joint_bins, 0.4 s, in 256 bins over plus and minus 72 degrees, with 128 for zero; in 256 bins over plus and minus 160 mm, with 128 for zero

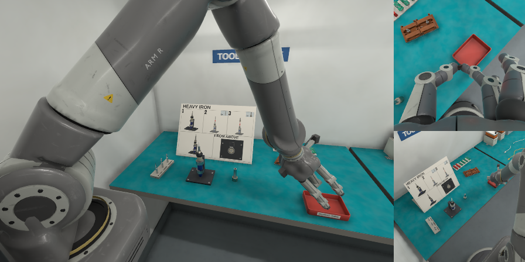R joints 51 40 3 112 2 -9 94, 506 -492 135, 41 -42 -81, -77 -64 -5, 3, tips 0 -14 175, 30 95 176, 0 12 177, -30 94 177. Torso joints 826. Base. Camera -97 -284 590, 87 26 -43, 26 -96 -5

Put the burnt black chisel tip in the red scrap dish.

128 139 123 116 122 125 132 0 128 128 128 128 128 128 128 128 128 128 128 128 128 128 128 128
